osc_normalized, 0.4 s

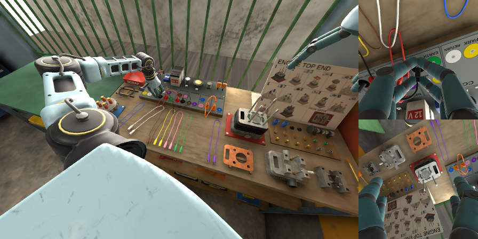R 547 -25 1228, 0 0 -100, 0 100 0, 112, tips 19 -66 131, 19 66 131, -19 66 131, -19 -66 131. L 439 541 884, 17 1 -98, -6 100 0, 0, tips 19 4 132, 19 -7 132, -19 -10 131, -19 8 130. Base. Head 43 54. Camera 107 52 1400, 43 40 -81, 68 -74 0

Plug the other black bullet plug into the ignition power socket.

[0.000, 0.000, 0.000, 0.000, 0.000, 0.000, -1.00, 0.000, 0.000, 0.000, 0.000, 0.000, 0.000, 0.000, 0.000, 0.000, 0.000, 0.000, 0.000, -0.007, 0.007, -0.012, -0.001, -0.033, 0.001, 1.00, 0.000, 0.013, 0.008, 0.000, -0.025, 0.012, 0.000, -0.021, 0.011, 0.000, 0.016, 0.009, 0.000, 0.000, 0.000, 0.000, 0.000]
